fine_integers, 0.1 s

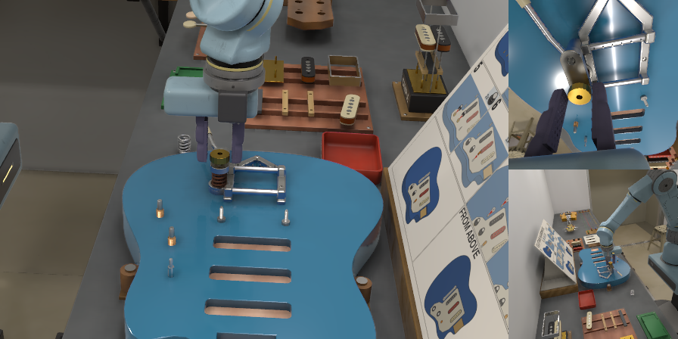R 497 9 98, 0 0 -100, 100 2 0, 28. Base. Camera 525 -871 583, 0 87 -50, 100 2 4
49739,878,9798,-22025,-22367,30,2850,0,0,0

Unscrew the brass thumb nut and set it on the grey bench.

49622,164,9798,-26849,-16255,19,2849,-2,-19,0
